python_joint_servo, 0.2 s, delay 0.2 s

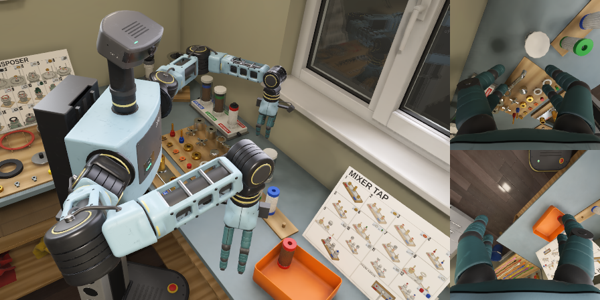R joints 147 59 -123 110 -59 99 135, 401 -266 402, 0 0 -100, 0 100 0, 112, tips 19 -66 131, 19 66 131, -19 66 131, -19 -66 131. L joints 72 83 -68 104 89 -94 102, 426 423 226, -1 0 -100, -15 -99 0, 62, tips 19 39 131, 19 -39 131, -19 -38 131, -19 39 131. Torso joints 719. Base. Camera 412 -782 1061, -9 77 -63, 98 17 8
right.servo_j([2.568, 1.037, -2.142, 1.921, -1.031, 1.720, 2.354])
right.gripper.move(0.112)
right.move_thumb(0.019, -0.066, 0.131)
right.move_index(0.019, 0.066, 0.131)
right.move_middle(-0.019, 0.066, 0.131)
right.move_ring(-0.019, -0.066, 0.131)
left.servo_j([1.251, 1.441, -1.194, 1.814, 1.546, -1.643, 1.786])
left.gripper.move(0.062)
left.move_thumb(0.019, 0.039, 0.131)
left.move_index(0.019, -0.039, 0.131)
left.move_middle(-0.019, -0.038, 0.131)
left.move_ring(-0.019, 0.039, 0.131)
torso.move(0.719)
base.move(0.000, 0.000, 0.000)

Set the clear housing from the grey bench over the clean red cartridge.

right.servo_j([2.570, 1.038, -2.141, 1.921, -1.028, 1.723, 2.355])
left.servo_j([1.242, 1.281, -1.309, 1.720, 1.470, -1.528, 1.850])
left.move_thumb(0.018, 0.039, 0.131)
left.move_middle(-0.019, -0.039, 0.131)
torso.move(0.718)
